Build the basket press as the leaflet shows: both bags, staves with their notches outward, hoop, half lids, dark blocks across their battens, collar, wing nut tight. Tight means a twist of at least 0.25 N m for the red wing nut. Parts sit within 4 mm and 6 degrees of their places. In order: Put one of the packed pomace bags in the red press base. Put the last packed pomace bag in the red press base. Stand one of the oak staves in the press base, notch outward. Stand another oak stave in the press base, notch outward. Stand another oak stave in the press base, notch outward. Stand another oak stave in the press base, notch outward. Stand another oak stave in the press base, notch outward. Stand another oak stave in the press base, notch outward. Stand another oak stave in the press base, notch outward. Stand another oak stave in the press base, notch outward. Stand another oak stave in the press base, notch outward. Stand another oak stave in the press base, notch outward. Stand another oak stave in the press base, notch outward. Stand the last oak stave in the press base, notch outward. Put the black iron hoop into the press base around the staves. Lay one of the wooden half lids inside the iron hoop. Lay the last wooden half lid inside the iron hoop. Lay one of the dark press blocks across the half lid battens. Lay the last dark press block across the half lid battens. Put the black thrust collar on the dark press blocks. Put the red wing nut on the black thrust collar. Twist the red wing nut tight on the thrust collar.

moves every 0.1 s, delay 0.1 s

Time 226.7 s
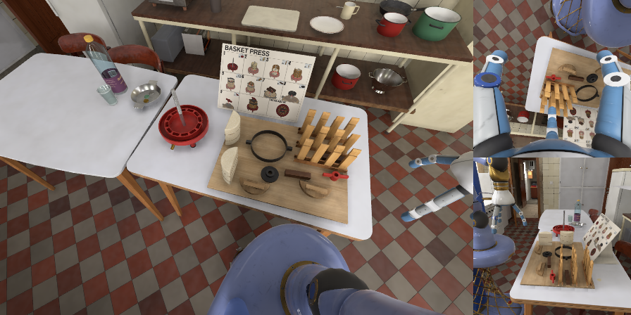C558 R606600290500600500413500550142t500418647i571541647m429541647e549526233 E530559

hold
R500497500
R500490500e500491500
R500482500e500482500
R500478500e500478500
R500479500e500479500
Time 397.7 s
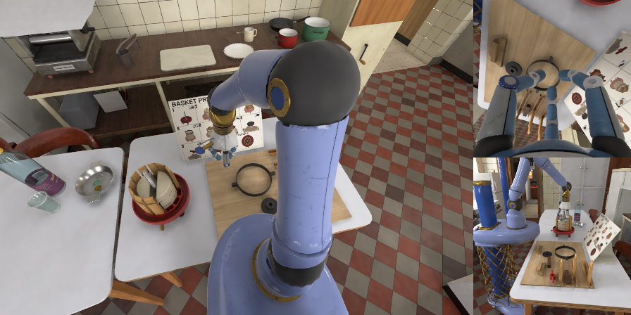C554 R494644358498600496481503598026t500479647i518511647m482510647e523533302 E487554

R554507524
R554507524501500499500
R555507524
R555507524501499499500
R555507523
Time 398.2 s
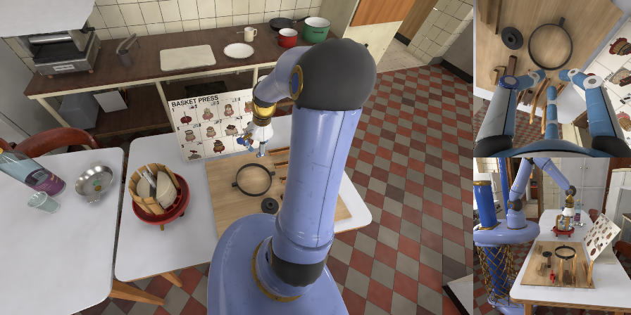C554 R524649371499600497480502598026t500479647i518511647m482510647e531536310 E487554

R554507523501499499500
R555507523
R555508523502500499500
R555508522502500499500
R554507522
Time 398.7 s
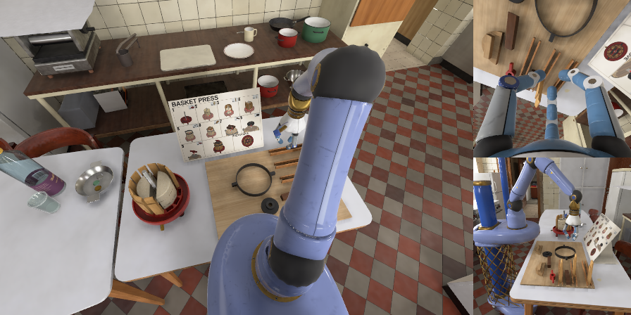C554 R555653384499600498479502598026t500479647i518510647m482510647e543543321 E487554

R553507521501499499500
R544506517
R533505513502500500500
R517507508
R504508503
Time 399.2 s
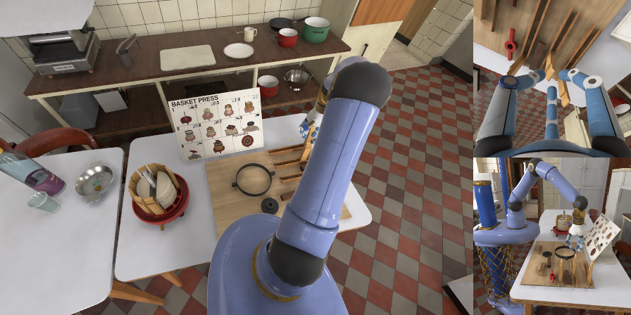C554 R581656394499600499478500598026t500479647i518510647m482510647e556554329 E487554

R500506500
R499504500
R500502500
hold
hold
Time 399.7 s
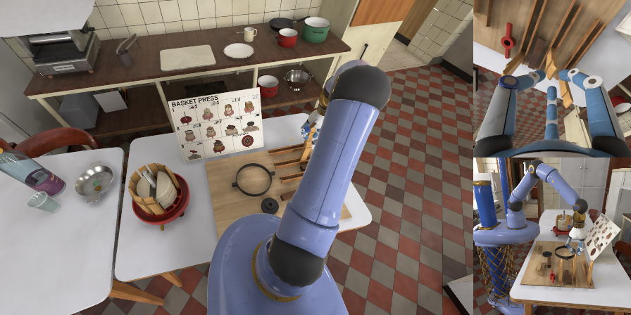C554 R582659395500600500478500598026t500479647i518510647m482510647e556555330 E487554

R499508501
R499516502
R500519501
R500517500500499499500
R500510499
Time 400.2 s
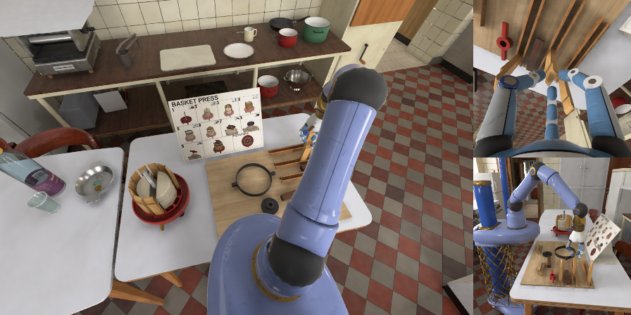C554 R582665395500600500478500598026t500479647i518510647m482510647e557558332 E487554

R500502500500500500500
hold
Rt500503500i497498500m502499500
Rt500506500i496497500m504498500
R500500500i496497500m504498500
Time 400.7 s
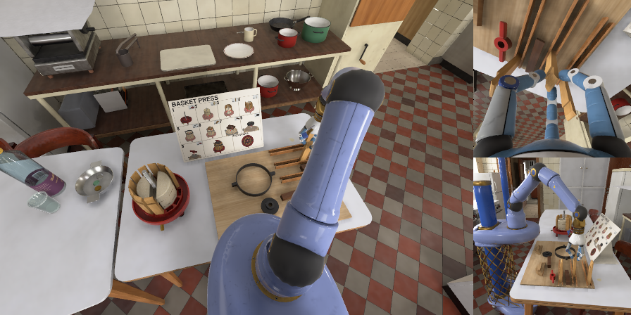C554 R582668395500600500477500597025t500480647i518510647m482510647e557559333 E487554

Rt500506500i495497500m504498500
Rt500506500i495498500m504498500
Rt500501500i499500500m502499500
Rt500505497i494496496m507495496
Rt500510494i488491492m513491492
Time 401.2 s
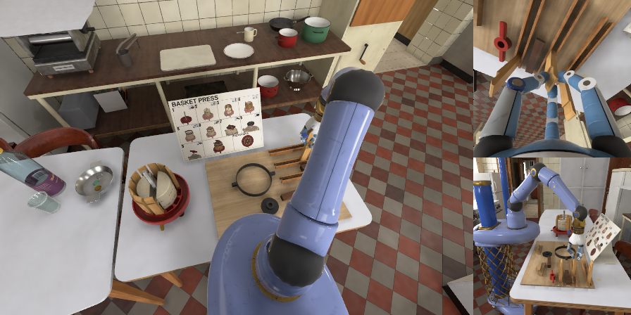C554 R582668395500600500477500597014t500486648i512508647m486509647e557559333 E487554

Rt500515492i484489489m516489489
Rt500515492i488490492m511491492
Rt500516491i491490493m508491494
Rt500515492i492489494m507490495
hold
R500497500
R500486500i493488493m506489494
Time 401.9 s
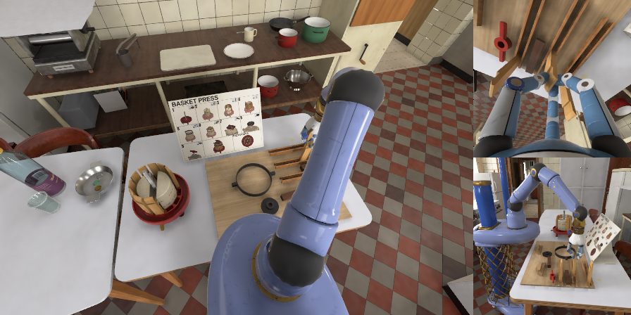C554 R582668395500600500477500597005t500487646i506506644m493506644e557559333 E487554

R498473500
R491465497500499500500
R482465492500498500500i494488494m505489495
R466472485499497500500
R453482480499496500500
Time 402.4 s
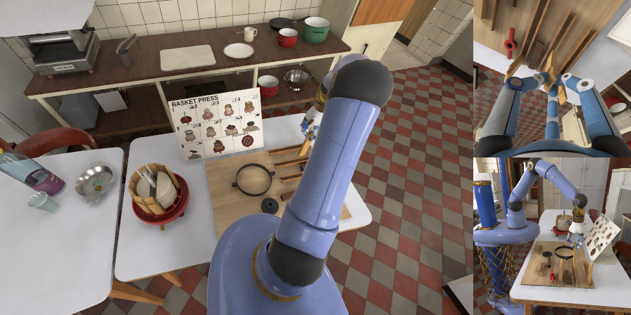C554 R576652393500600500475500597005t500486647i506506644m493506644e553551327 E487554

R447490477499495500500t500516491i495488494m504489495
R446495475499495500500
R446496475499495500500
R446496475498495500500t500517491i496487495m503489496
R445496475498495500500
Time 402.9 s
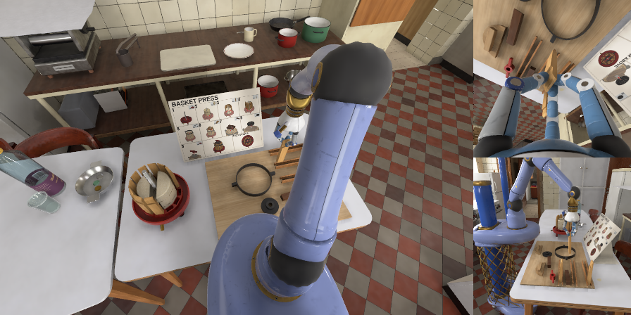C554 R547648380501600500467501594005t500486647i507505644m493505644e540539315 E487554

R446496475499495500500
R446496474499495500500
R446496473498495500500i497487495m502489496
R446496474498494501500
R446496474499494501500
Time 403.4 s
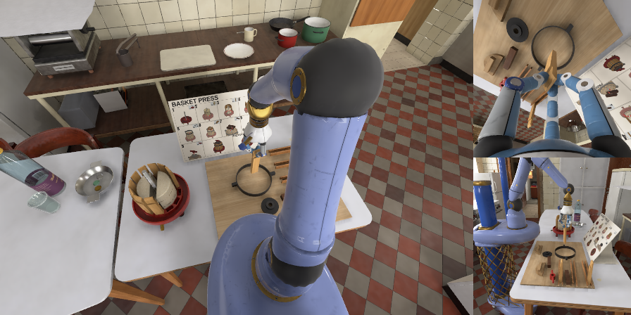C554 R517646365503600498457503590005t500486647i507505644m493505644e530534305 E487554

R447496473499495500500
R447496473499495500500
R447497473498495501500
R447497472498495501500
R448496472499495501500t500518490i497488495
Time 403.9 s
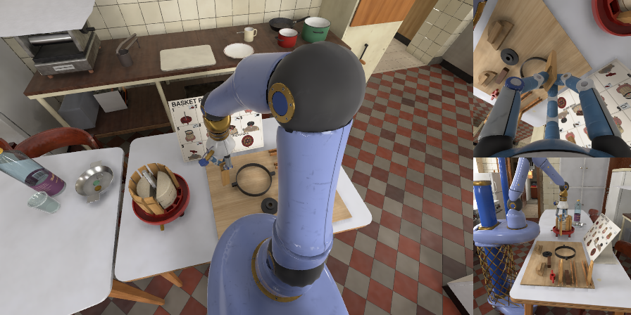C554 R487644350503600497448504586005t500486647i507505644m493505644e522532299 E487554

R447496472499495500500
R448496472499495500500e485505506
R448496472499495501500
R449496472499495501500
R449497472498495501500
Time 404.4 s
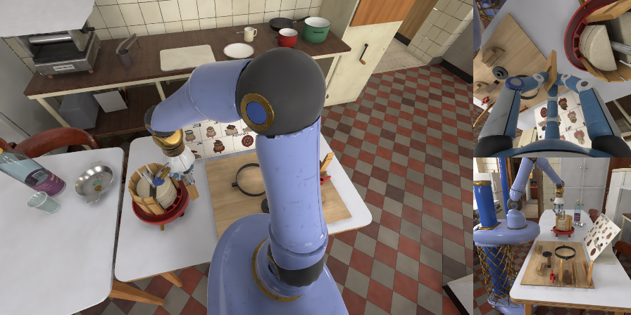C554 R458642334504600497440505580005t500486647i507505644m493505644e513534300 E487554

R454499477499496501500
R461503485499496501500
R472510497
R483516507
R493515507
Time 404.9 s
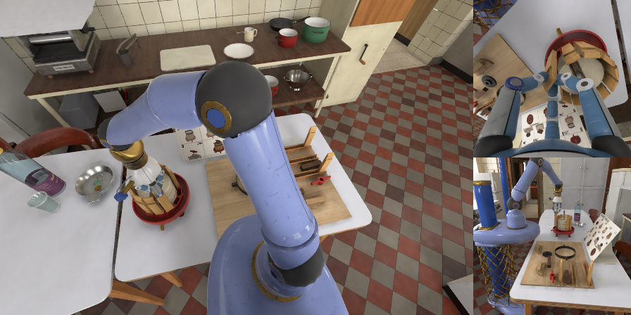C554 R437644326505600495435507576005t500486647i507505644m493505644e500540305 E487554

R499511503
R500506500
R500503500
R501502500
hold
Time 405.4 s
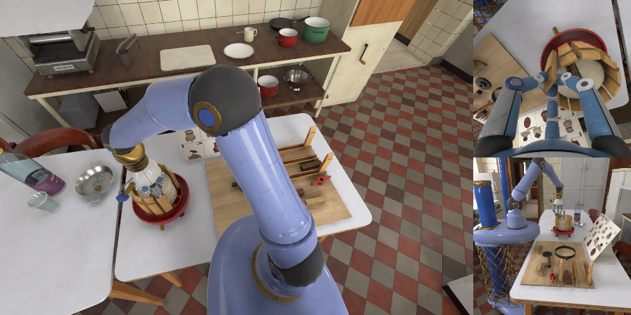C554 R436649328504600495435506576005t500486647i507505644m493505644e497543307 E487554

hold
hold
R499501501
R499502502501500500500
R499504502502500500500
R499504502502500500500
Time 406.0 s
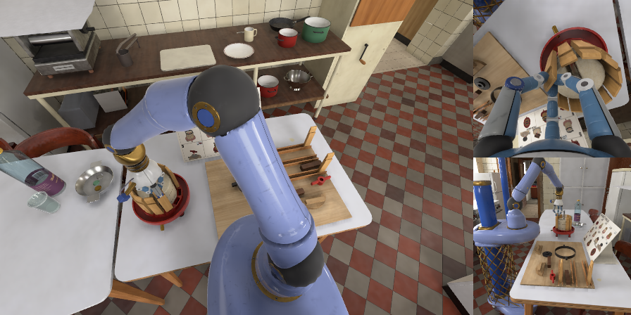C554 R435650328504600496435506576005t500486647i507505644m493505644e497543308 E487554

R499504502
R499505501
R500505500501500500500
R500505500
R500505500
